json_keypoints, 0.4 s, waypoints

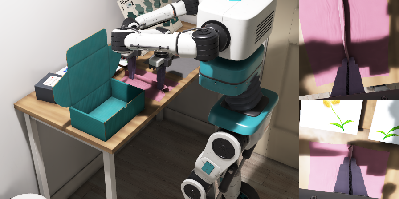R 526 0 14, 0 0 -100, -3 -100 0, 2. L 363 6 15, 0 0 -100, -3 -100 0, 2. Base. Camera -510 1440 1106, 45 -69 -57, -84 -54 0
{"right": {"points": [525.3, -0.4, 134.0, 525.9, 10.6, 14.0, 525.2, -11.6, 14.0]}, "left": {"points": [362.5, 5.3, 134.9, 362.6, -5.5, 14.9, 363.3, 16.5, 14.9]}, "base": [0.0, 0.0, 0.000]}

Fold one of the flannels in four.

{"right": {"points": [526.7, -9.5, 165.5, 526.6, 2.6, 45.5, 525.9, -21.4, 45.5]}, "left": {"points": [363.5, -3.9, 166.8, 363.6, -15.0, 46.8, 364.1, 7.3, 46.8]}}
